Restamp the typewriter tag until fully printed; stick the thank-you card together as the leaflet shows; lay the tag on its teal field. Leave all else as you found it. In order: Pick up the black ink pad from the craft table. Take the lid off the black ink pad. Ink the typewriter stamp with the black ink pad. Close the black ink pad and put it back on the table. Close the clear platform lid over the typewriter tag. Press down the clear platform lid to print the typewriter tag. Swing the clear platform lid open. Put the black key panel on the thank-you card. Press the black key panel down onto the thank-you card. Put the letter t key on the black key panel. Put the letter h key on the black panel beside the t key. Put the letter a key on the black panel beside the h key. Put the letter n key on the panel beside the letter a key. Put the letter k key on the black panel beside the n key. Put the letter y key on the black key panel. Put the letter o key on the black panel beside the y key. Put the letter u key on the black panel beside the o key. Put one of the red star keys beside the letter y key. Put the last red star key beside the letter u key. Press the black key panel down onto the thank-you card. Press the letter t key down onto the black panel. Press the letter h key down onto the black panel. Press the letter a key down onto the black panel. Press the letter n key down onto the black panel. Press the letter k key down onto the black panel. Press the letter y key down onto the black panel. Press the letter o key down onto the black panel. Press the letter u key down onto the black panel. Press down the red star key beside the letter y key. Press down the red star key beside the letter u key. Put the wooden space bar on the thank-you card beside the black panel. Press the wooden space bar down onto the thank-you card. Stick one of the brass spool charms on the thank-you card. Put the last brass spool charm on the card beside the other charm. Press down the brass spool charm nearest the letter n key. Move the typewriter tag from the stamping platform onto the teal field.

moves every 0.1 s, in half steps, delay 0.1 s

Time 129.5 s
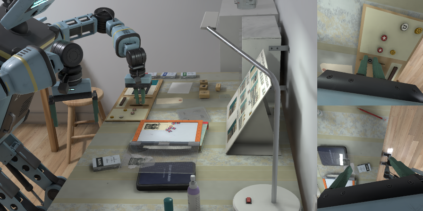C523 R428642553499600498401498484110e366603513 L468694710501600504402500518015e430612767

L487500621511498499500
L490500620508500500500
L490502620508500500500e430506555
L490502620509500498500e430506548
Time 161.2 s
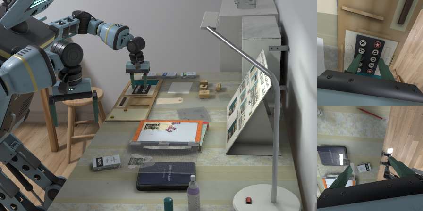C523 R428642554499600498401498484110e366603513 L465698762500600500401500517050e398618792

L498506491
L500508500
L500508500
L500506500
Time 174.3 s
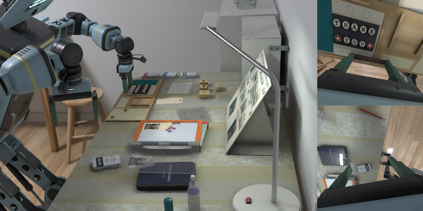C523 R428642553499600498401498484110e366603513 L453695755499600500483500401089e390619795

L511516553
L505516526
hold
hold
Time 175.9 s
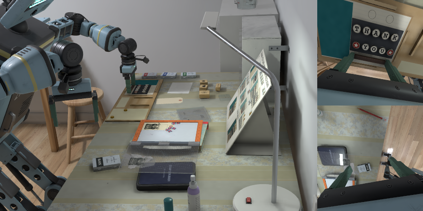C523 R428642553499600498401498484110e366603513 L455700766500600500483500402089e387620795

L500500500500500500510
L500500500500500500509
hold
hold
L501496502
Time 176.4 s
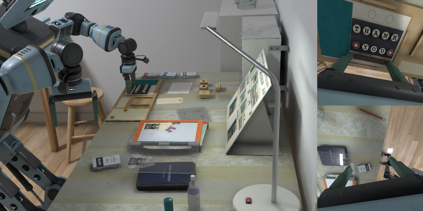C523 R428642553499600498401498484110e366603513 L455700766500600500482500402098e387620795

L502486507
L504484522
L506490543
L510498553
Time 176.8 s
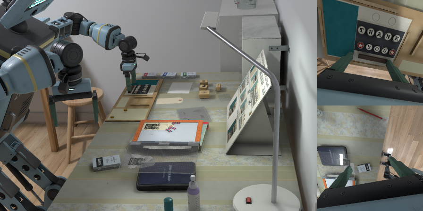C523 R428642553499600498401498484110e366603513 L455697770500600500483500402098e386619796

L510502551
L506504537
L501506517
L501508504
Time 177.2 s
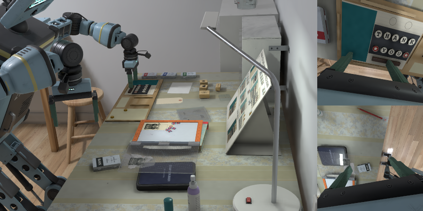C523 R428642553499600498401498484110e366603513 L457698779500600500483500402098e385619796

L500508500
L501506498
L501504498
L500506500
hold
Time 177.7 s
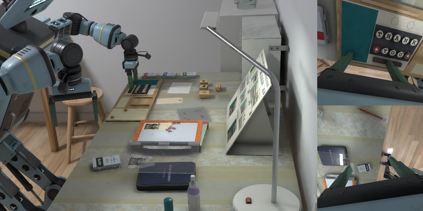C523 R428642553499600498401498484110e366603513 L457699779500600500482500402098e385619796

hold
L500496500
L500490500
L500490500
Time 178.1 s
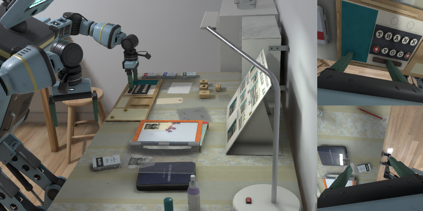C523 R428643553499600498401498484110e366603513 L457698779500600500482500402098e385619796

hold
L500498500
hold
L501498496500500500460
L500486487500500500460
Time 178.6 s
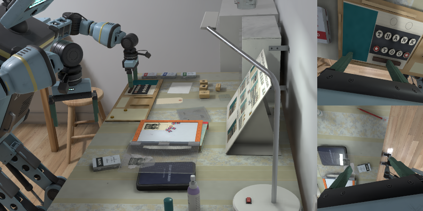C523 R428642553499600498401498484110e366603513 L457697779500600500483500402098e385619796

L498476470500500500460
L495478430500500500460
L492486391500500500462
L491494374
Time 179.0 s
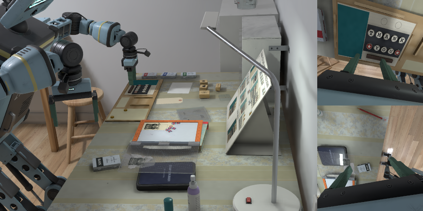C523 R428642554499600498401498484110e366603513 L456693771500600500483500402052e386619796

L489498374
L489500374
L491500374e574498467
L489500374
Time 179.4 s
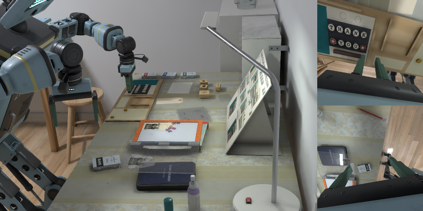C523 R428642553499600498401498484110e366603513 L454693743500600501483501402029e397620792

L491500374
L490506376
L491508383e585504431
L492516412
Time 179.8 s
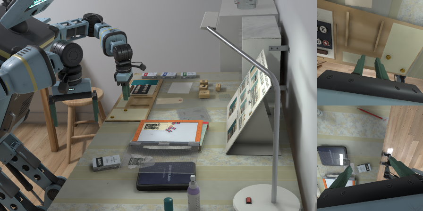C523 R428642553499600498401498484110e366603513 L452693715500600501483501402029e415620781

L496520451
L497514480
hold
L502500501
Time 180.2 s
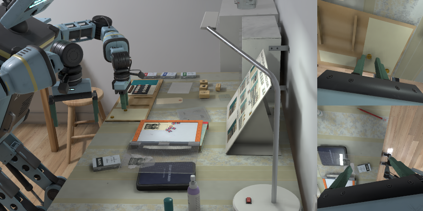C523 R428642553499600498401498484110e366603513 L451697702499600500483500402029e425622772

hold
hold
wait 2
L501512504
L500524506
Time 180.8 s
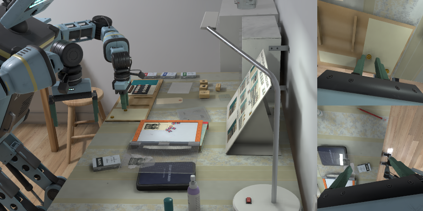C523 R428642553499600498401498484110e366603513 L451697702500600500483500402029e425622772

L500522506
L501512502
L500506500
hold
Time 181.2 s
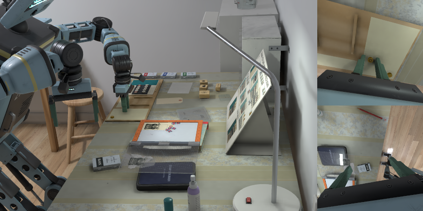C523 R428642553499600498401498484110e366603513 L451701703499600500483500402029e424624773

hold
hold
L500500500500502500471
hold
hold
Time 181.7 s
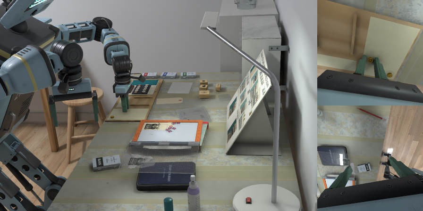C523 R428642553499600498401498484110e366603513 L451701703499600500482500402016e424624773

hold
L501490504
L505474510
L518468532
